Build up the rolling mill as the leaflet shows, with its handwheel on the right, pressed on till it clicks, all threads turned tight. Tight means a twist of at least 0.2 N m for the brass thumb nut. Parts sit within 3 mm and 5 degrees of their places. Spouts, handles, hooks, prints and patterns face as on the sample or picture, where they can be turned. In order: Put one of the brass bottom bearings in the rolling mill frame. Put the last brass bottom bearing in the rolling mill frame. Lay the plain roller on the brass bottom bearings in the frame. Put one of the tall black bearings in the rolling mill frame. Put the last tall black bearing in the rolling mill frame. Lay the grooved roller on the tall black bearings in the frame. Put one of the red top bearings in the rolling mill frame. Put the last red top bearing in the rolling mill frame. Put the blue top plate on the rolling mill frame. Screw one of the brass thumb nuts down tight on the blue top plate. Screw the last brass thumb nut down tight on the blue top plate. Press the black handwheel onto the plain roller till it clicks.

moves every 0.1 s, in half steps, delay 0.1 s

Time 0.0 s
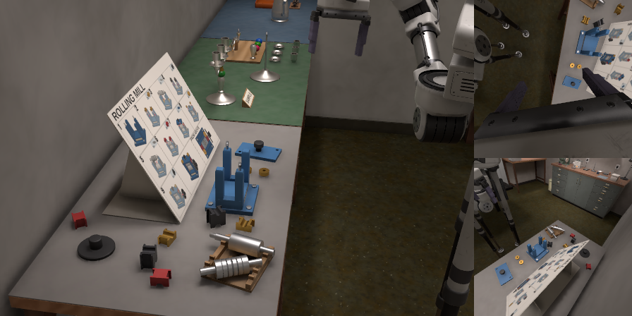C530 R562606566492599485403489478110e626593626

hold
B500501500
B500504500
B499509500
B498514500
B498518500
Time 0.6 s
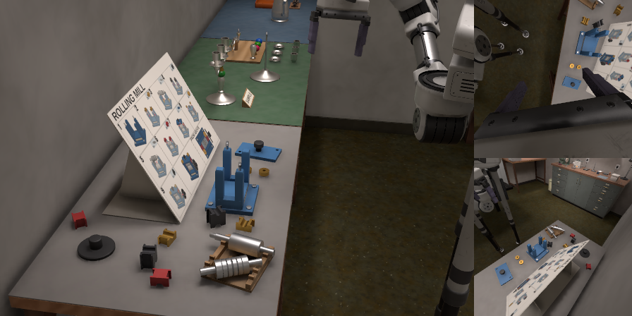C530 R561606564492599485403489478110e625593624

B498521500
B498525500
B497529500
B497533500
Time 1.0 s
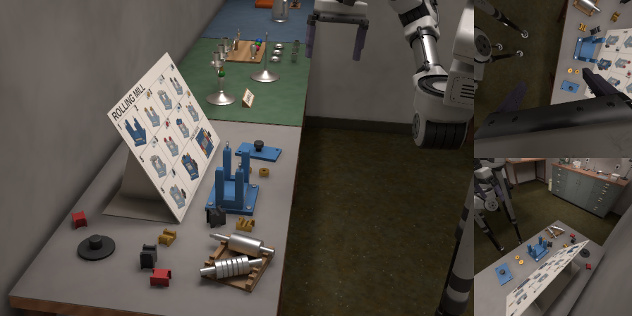C530 R558607556492599485403489478110e623593616

B497535500
B497537500
B496540500
B496542499
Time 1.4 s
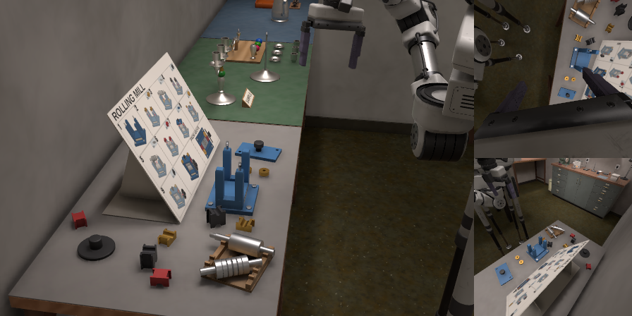C530 R553607542492599485403489478110e618593602

B496543499
B496544500
B495545500
B495545500
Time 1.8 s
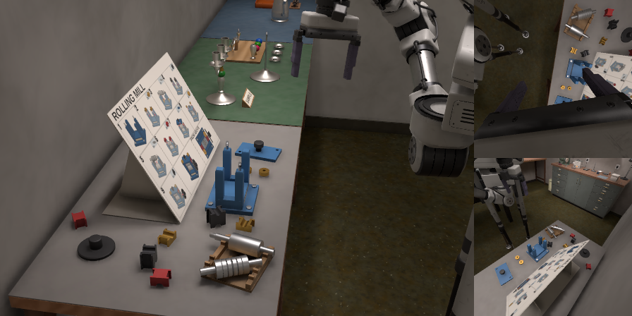C530 R547606524492599485403489478110e612593585

B496544500
B496543500
B496542500
B496540500
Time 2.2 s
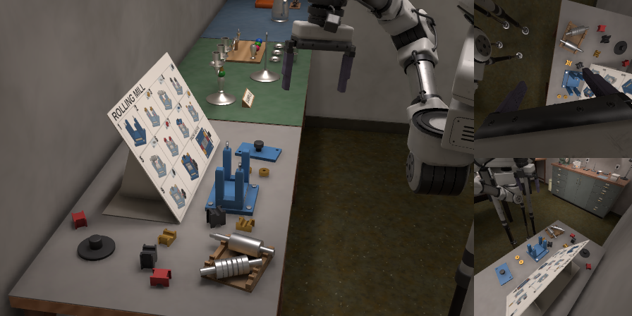C530 R541607506492599486403489478110e606593567

B496538500
B496536500
B497533500
B498530500
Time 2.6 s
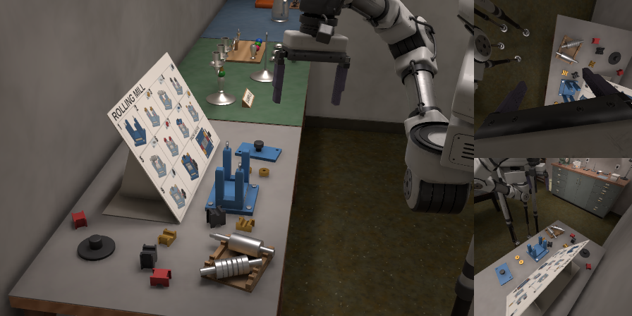C530 R536607491492599486403489478110e600593551

B498526500
B498522500
B498518500
B498514500
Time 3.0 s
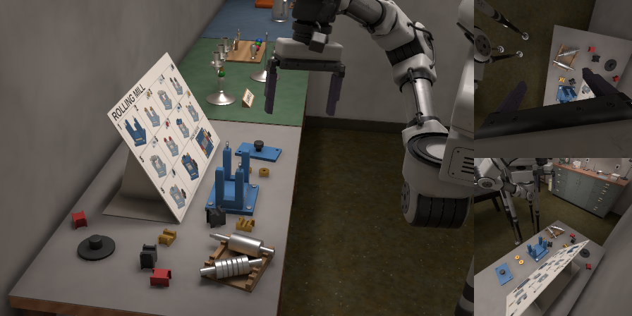C530 R532607480492599486403489478110e596593540

B499510500
B500506500
hold
hold
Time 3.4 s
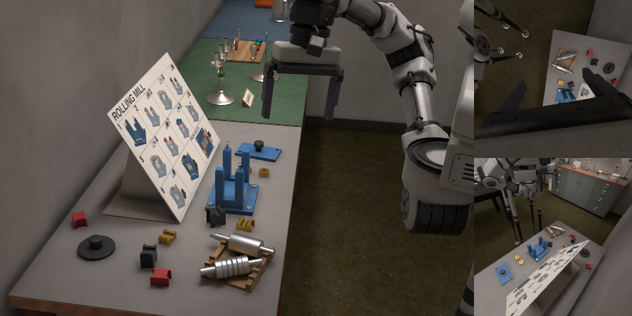C530 R530606475492599486403489478110e595593536

hold
hold
hold
R486514504504502497460
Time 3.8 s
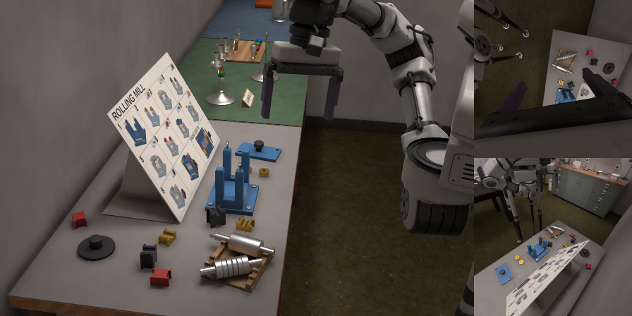C530 R530606475492599486403489478110e595593536

R473532508507506495460
R455552511513512493460
R441568515517516491500e447504500
R433576518518516492500e431510501
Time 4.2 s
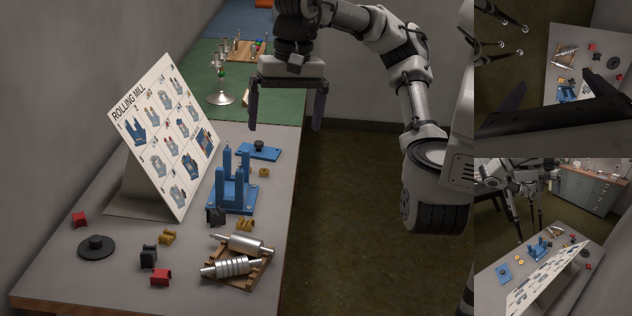C530 R525613477495599491402493482110e592592535

R429580520520516493460e421522502
R430580519523518492460e423514494
R430578519523518492500e427506487
R430578519522518494500e422520489
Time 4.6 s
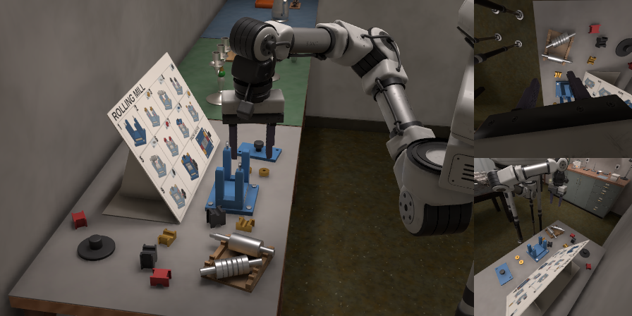C530 R509631481502600508400503496048e576595535

R429578518521516496500e420526488
R429580518521516496500
R430578519523516496500
R430576519523516496500
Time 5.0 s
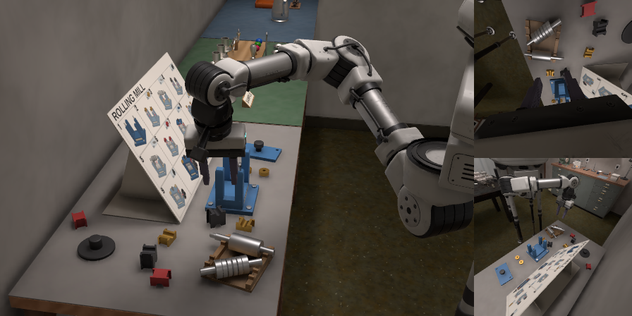C530 R494648485509597522401507509044e559598531

R429576518520514497500
R429578518517512498500
R430578519516512500500
R432580519518512501500
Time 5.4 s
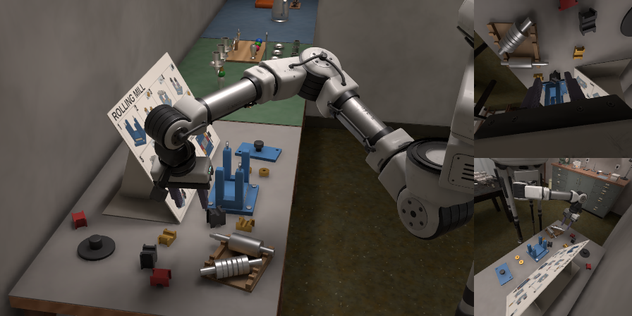C530 R479664489514593535402508520044e544603524

R434580520519512499500e435532457
R437580522523514499500
R444574522525516500500
R463560521525514500500
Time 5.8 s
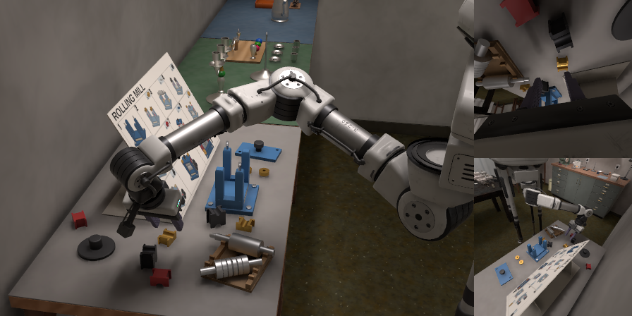C530 R466681494519586547405505530044e530610515

R481540517522512501500
R492518510515508502500
hold
R499500502
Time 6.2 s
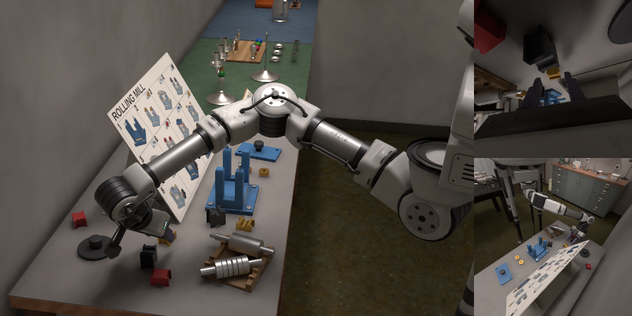C530 R462688496523580556407500538044e522616508

hold
hold
hold
R504512509
R506524517497500501500
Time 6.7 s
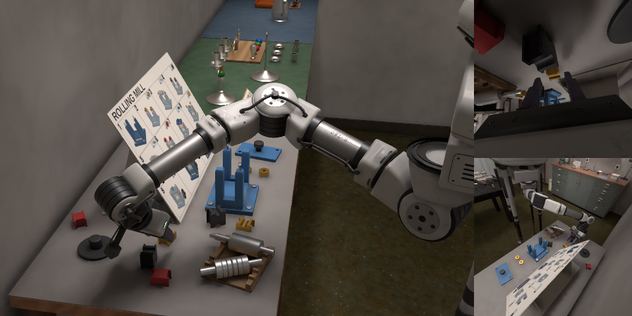C530 R462688497523579556407500538044e522617508

R508530523
R507526520
R505516512
hold
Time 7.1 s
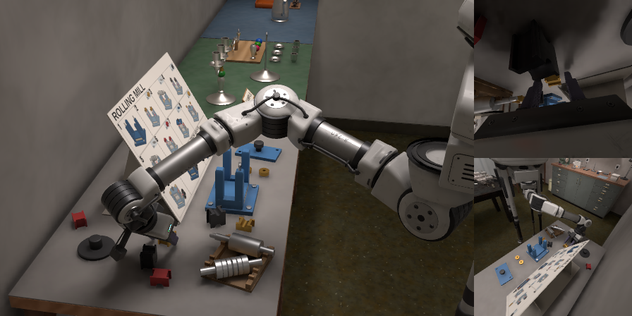C530 R463694501523580555408500538044e523619511

hold
R500500500500498500460
R500500500500498500460
R500500500500500500460
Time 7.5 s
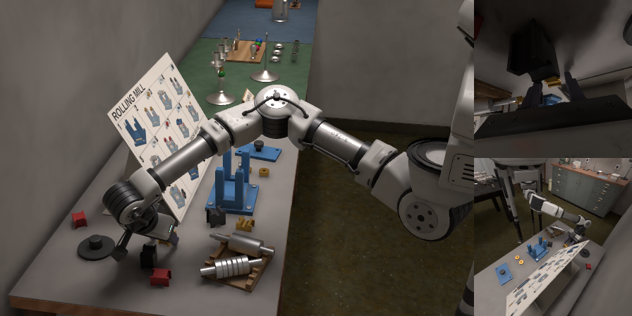C530 R463694501522580556407500537044e524619512

hold
R500500500500500500464
hold
hold
hold
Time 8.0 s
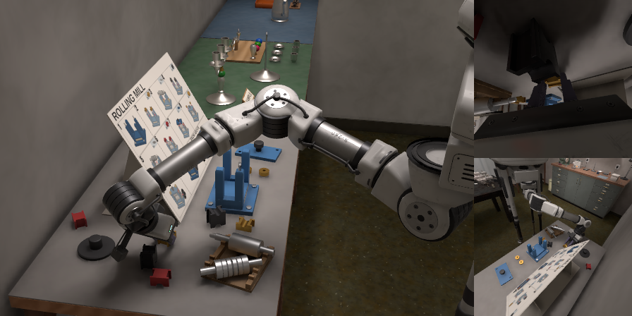C530 R463694501522580555407500537028e524619512

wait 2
R501484503497494501500
R500466509494486499500
R500452516491478500500
R503448520488470498500
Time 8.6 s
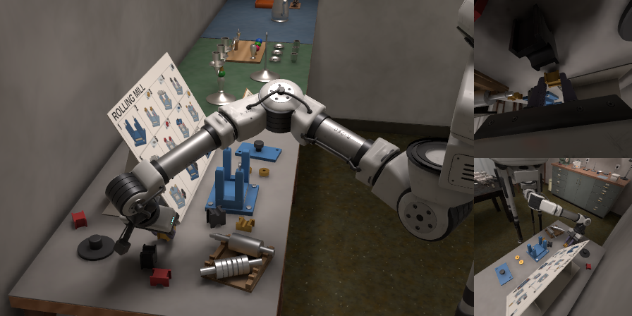C530 R463690502519582554405501531028e526616513

R504448523488466498500
R504452523488464498500
R504454521488464500500e551476535
R509456521490464501500e554496543
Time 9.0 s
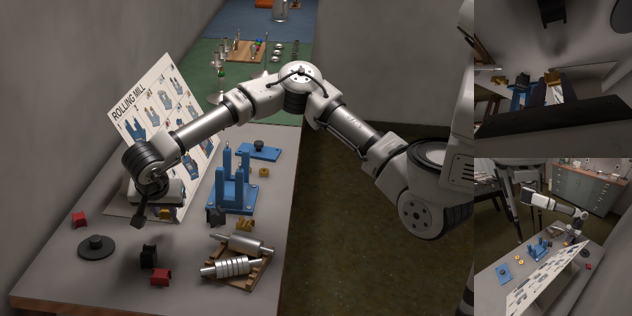C530 R464681506508586551400504509028e535609520

R515456522491464500500e557500545
R520456522491462500500e560506545
R522456522493462501500e562514546
R526456523495464502500
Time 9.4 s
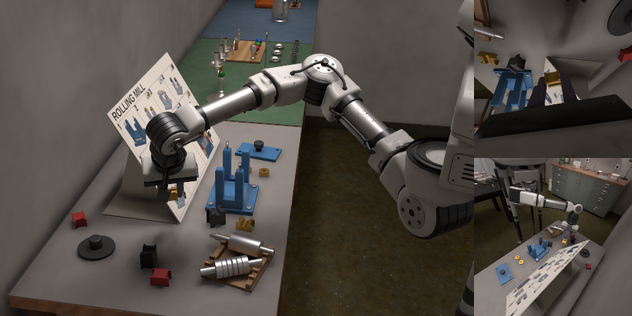C530 R467670511492590544403503477028e548608529

R529458523496464503500
R531458522498464503500
R531466519498464503500
R527474517498462503500
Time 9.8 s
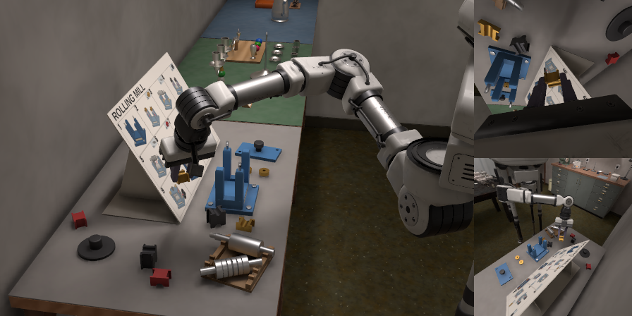C530 R474661516479590538412500452028e563608537

R529482518498462503500
R531484519500462504500
R532488520502462505500
R534492521503464506500
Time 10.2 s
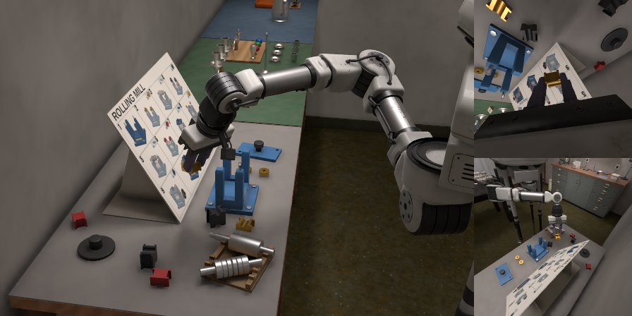C530 R480657520467590529430497429028e578609542

R538496523503464506500
R541500525505464507500e581546515
R543504526507464508500e586542509
R545506527507464508500e593534501
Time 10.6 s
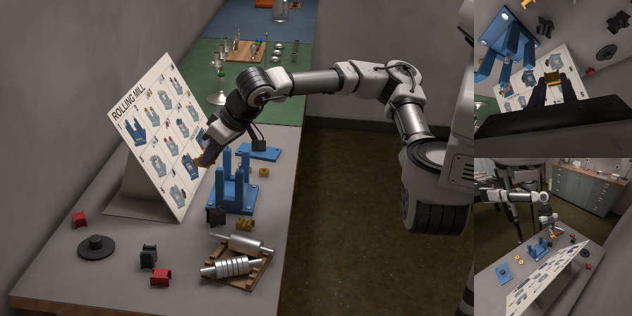C530 R488657524455587521452496413028e595617546

R546510528507464508500e595542498
R548514529508464511500e591556493
R543516526506470510500
R534516521505478507500
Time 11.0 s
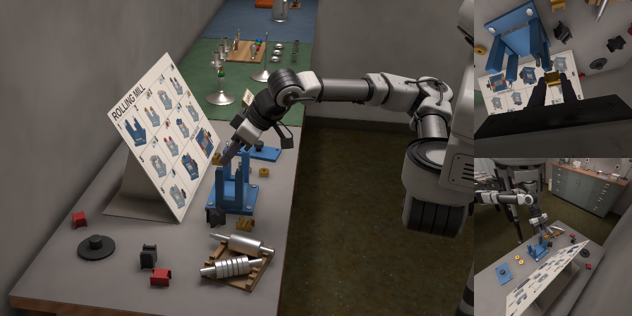C530 R498659530444582512476498403028e614626546

R519510511505488503500
hold
hold
R499498502500500500500
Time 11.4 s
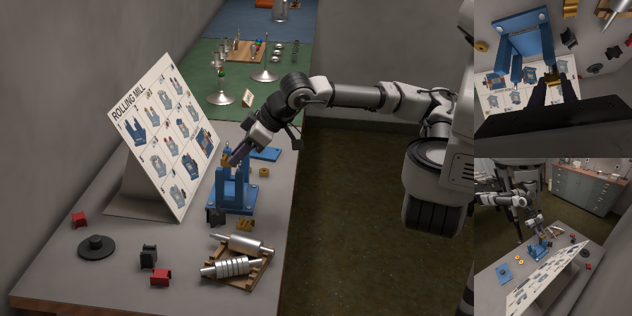C530 R501661532441580510484500401028e622632544

hold
hold
R501510498499498502500
R502520497
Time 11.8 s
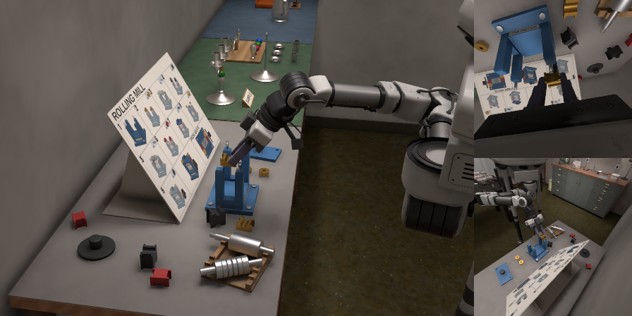C530 R501661532441580510484500401028e622632544

R502526497498498499500
R501528498
R500544500
R500560500
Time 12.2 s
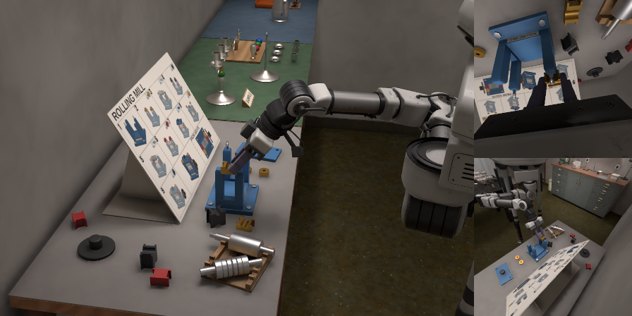C530 R501666532441580508486499401028e623635544

R500570500
R501568498
R501554498
R500536500
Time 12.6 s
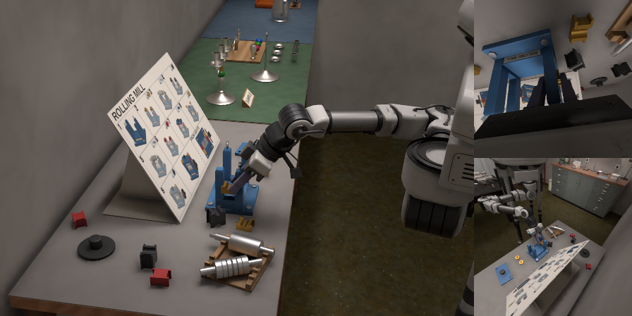C530 R501681532441580508485499401028e624642544

R500518500
hold
hold
hold
R500500500500500500511
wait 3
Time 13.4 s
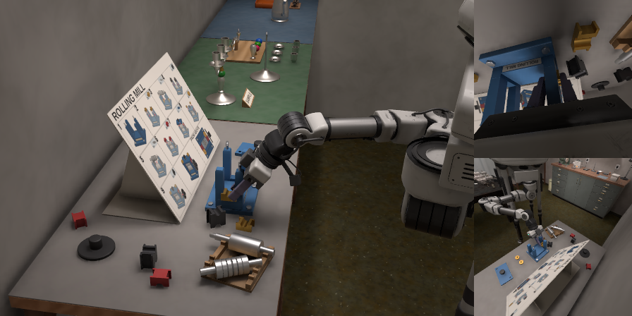C530 R501684532441580508485499401028e624645544

hold
hold
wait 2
R500482500
R500460500
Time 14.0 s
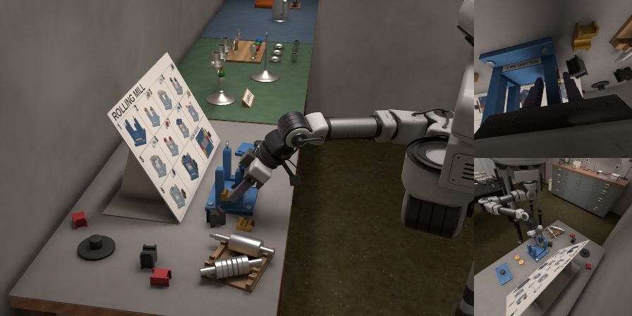C530 R501684532441580508485499401039e624645544

R500434500
R503416499500500500505
R513406498499502497500e497452498
R525408491498506495500
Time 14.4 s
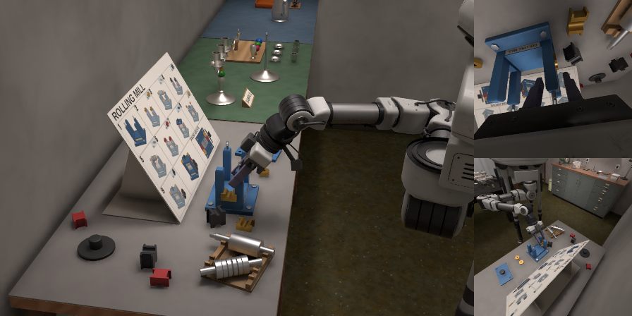C530 R502672532441580508485499401039e624637544

R531436465498510492500
R530472437497510489500
R523512421497510489500
R518544423497510489500
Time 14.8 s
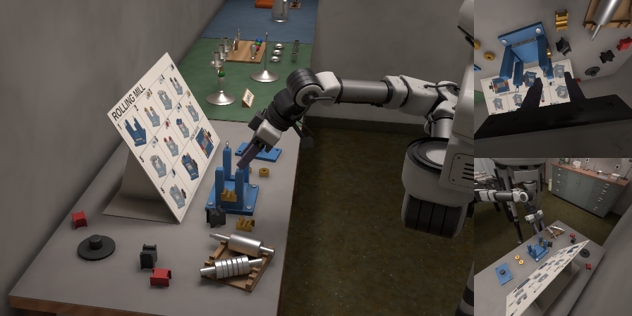C530 R508658525447584510479499402044e624627543

R516574442497510489500
R515590465497510489500
R514596487498508492500
R512592502497506494500
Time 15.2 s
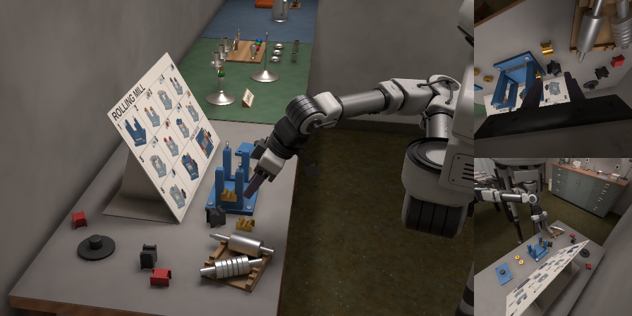C530 R511672512454588513472499404044e620625544

R509574509498504495500
R504550509
R504526505501502498500
R503508502
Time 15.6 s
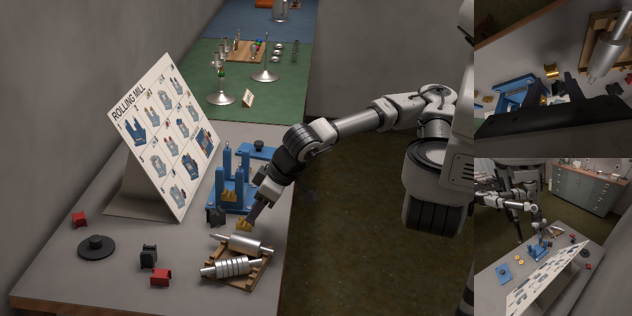C530 R513688513458590513469499405044e619631545

hold
hold
hold
R495510502
R489522503500498500500
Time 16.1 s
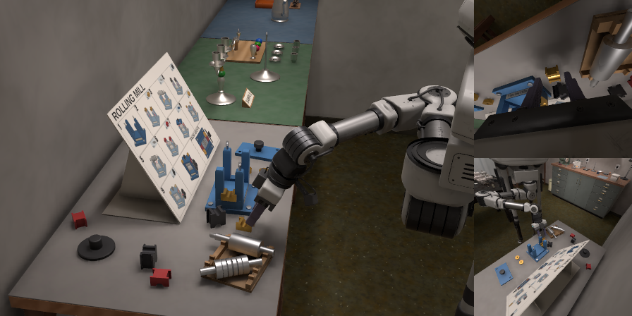C530 R514689514458590514468500405044e619631545

R487528502
R489524503
R494514503
R497506501
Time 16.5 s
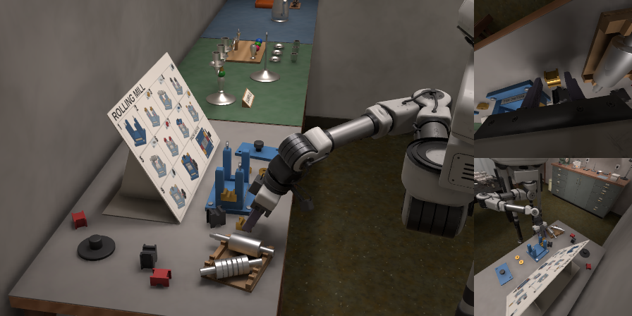C530 R511694514458590513469499405044e617634546

hold
R500500500500500500460
R500498500500500500460
R500500500500500500460
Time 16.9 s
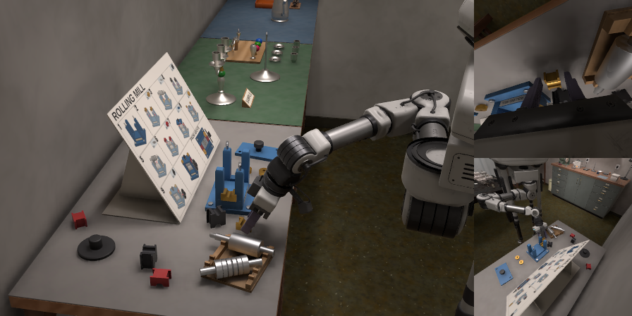C530 R511694514458590513469499405044e616634546

R500500500500500500460
hold
hold
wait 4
R506482506
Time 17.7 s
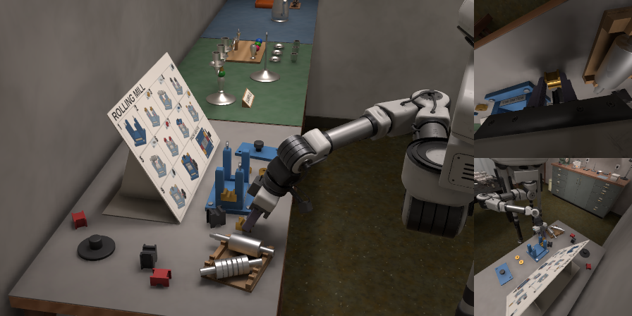C530 R511694514458590513469499405028e616634546

R516462513500498500500
R532440525500496500500e555476480
R545426534500494500500e574476470
R545420548500492500500e574476466
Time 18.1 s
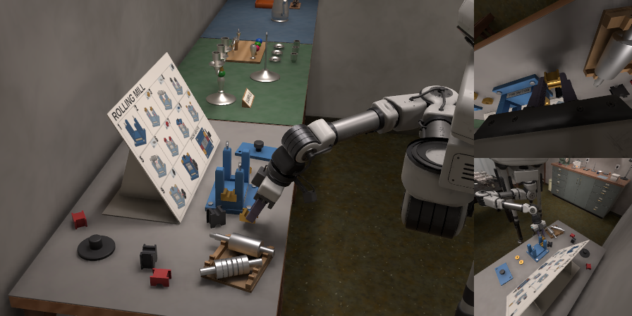C530 R514687517458590513470500405028e622630544

R533420560500492500500e558482470
R513424571500492500500
R495432579500492500500
R476446585500494500500
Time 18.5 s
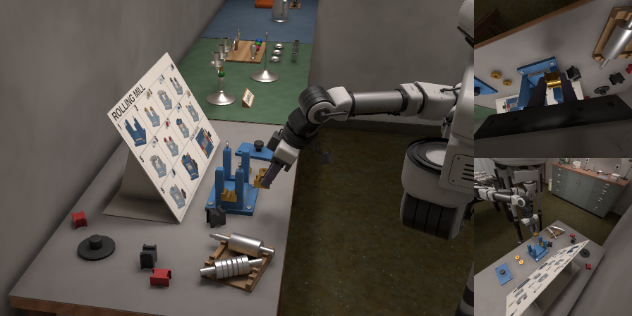C530 R521672527458590510475499403028e634626538

R460458588500494500500
R448474586502492501500
R442488580502492501500
R450502561
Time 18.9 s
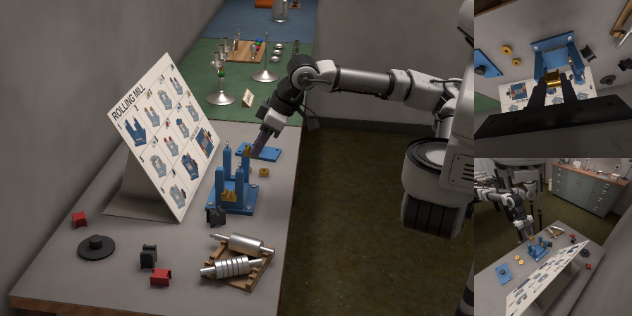C530 R513661548457590507482499402028e627625541

R462510540502498501500
R480508519502498501500
R493504505
hold
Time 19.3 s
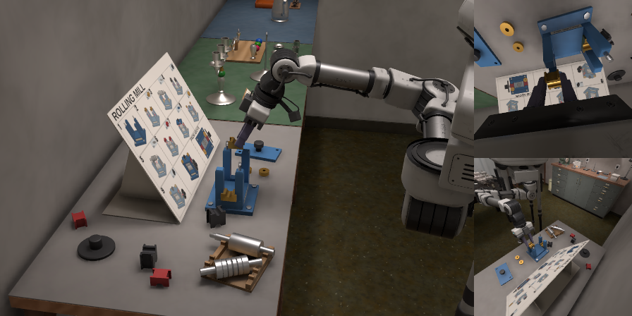C530 R505662557456590507485500401028e618627545

R500500500
hold
R500508500
R501516498500498500500
R501524498
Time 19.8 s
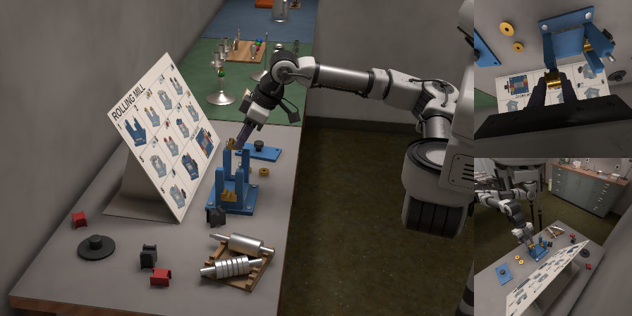C530 R505663557456590507485500401028e618627545

R500532500
R498548499
R498562499
R498566499
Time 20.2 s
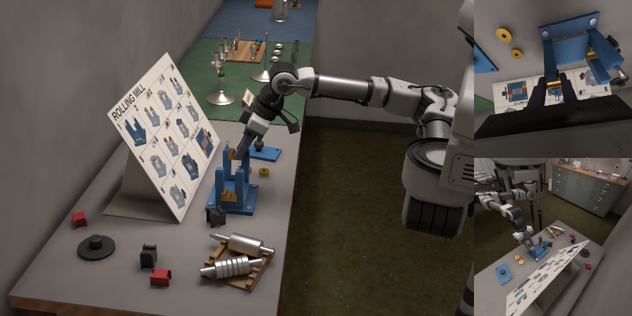C530 R505670557456590506485500401028e619631545

R500562500
R498548499
R498532499
R498514499
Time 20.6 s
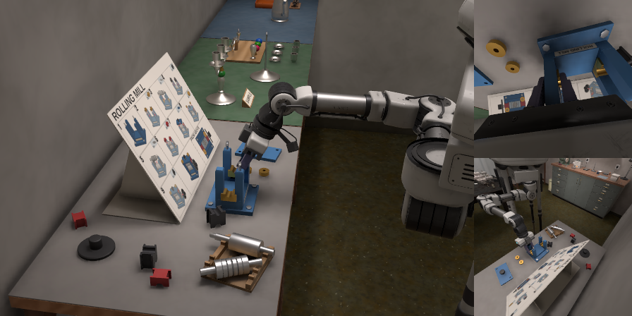C530 R505682557456590506485500401028e620637545

hold
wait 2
R497500501500500500511
hold
hold
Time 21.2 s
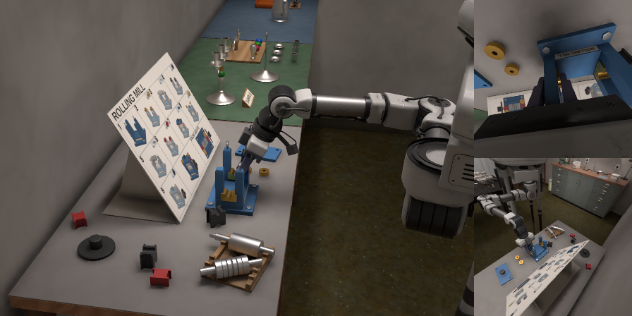C530 R505684557456590506485500401028e620638545

R500500500
hold
hold
R500500500
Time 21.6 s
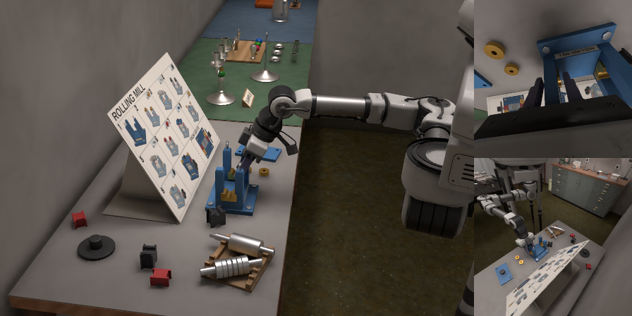C530 R505684557456590506485500401039e620638545

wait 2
R500478500
R500454500
R504424500
R510404499497502498512
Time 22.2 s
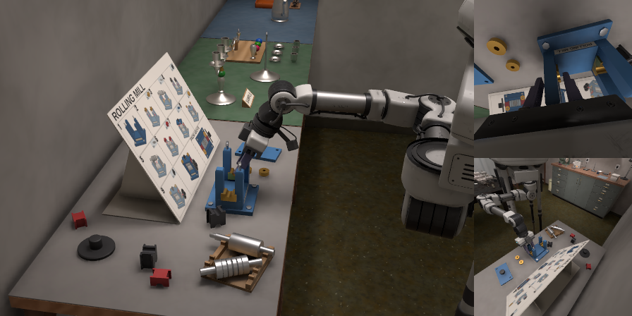C530 R505680557456590506485500401039e620636545

R528402490488504493500
R542414478479506488500
R544448442476508486500
R532484406476508485500
